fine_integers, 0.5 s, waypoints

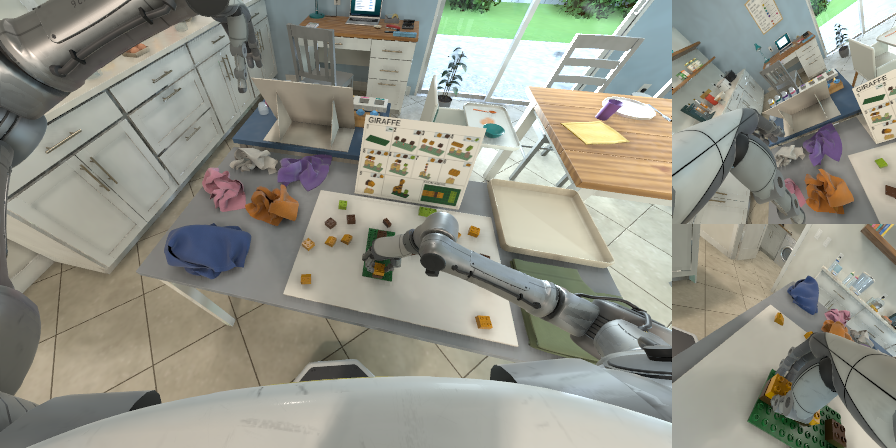R 442 -160 60, 0 0 -100, 27 96 0, 26, tips 15 31 134, 26 73 135, 7 73 135, -11 47 60. L 688 140 515, 0 0 -100, -100 0 0, 104, tips 9 10 133, 25 -112 135, 6 -113 135, -11 -113 131. Base. Camera 129 -5 724, 59 -4 -80, -6 -100 0
44171,-16029,6034,-4251,-31105,-21,2562,1537,3084,13352,2604,7253,13488,726,7279,13482,-1071,4685,6035,68791,14017,51516,22217,-22207,-42,10370,876,996,13307,2488,-11245,13485,649,-11258,13531,-1132,-11326,13128,0,0,0

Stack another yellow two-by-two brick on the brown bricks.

44080,-16066,4909,-4250,-31109,-18,1093,1536,5976,12350,2400,5739,13017,567,5739,12887,-1069,4615,6069,68773,14022,51525,22215,-22205,-34,10370,876,996,13307,2488,-11245,13485,649,-11258,13531,-1132,-11326,13128,-4,10,0
